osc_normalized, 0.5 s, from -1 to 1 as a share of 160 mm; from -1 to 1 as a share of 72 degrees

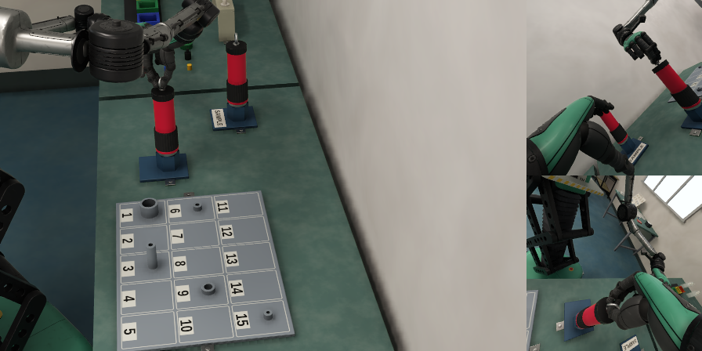R 449 -219 229, -1 0 -100, -31 95 1, 0, tips 15 41 123, 23 55 125, 6 56 124, -10 40 65, -21 39 59. L 571 -13 156, 26 -66 -70, -26 65 -71, 96, tips 15 12 123, 21 -106 124, 4 -106 125, -12 -107 122, -28 -104 102. Base. Camera -525 -1660 1184, 54 61 -58, 75 -67 0

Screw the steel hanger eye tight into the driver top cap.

[0.000, 0.000, 0.000, 0.000, 0.000, 0.000, 1.00, 0.005, 0.073, -0.021, -0.006, -0.040, -0.016, -0.001, -0.028, -0.013, 0.000, -0.003, -0.022, 0.009, 0.006, -0.025, 0.000, 0.000, 0.000, 0.000, 0.000, 0.000, -1.00, 0.000, 0.000, 0.000, 0.000, 0.000, 0.000, 0.000, 0.000, 0.000, 0.000, 0.000, 0.000, 0.000, 0.000, 0.000, 0.000, 0.000, 0.000]
